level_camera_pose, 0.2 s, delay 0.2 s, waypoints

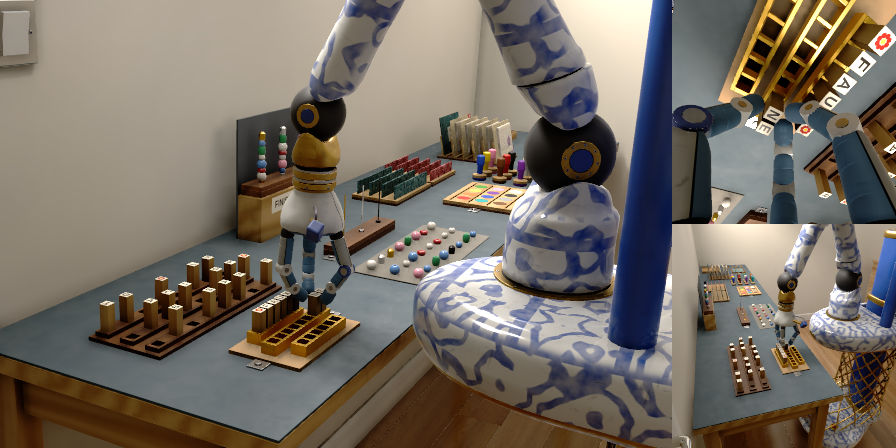R -24 426 1119, -3 100 1, -90 -3 44, 16, tips 0 -28 146, 9 5 146, -9 4 146. Base. Camera 482, 1 28 96, 100 -4 0
R494607530497600501410497544016t500500500i500500500m500500500 B500500500

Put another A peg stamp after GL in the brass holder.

R482599532497600501410497545015
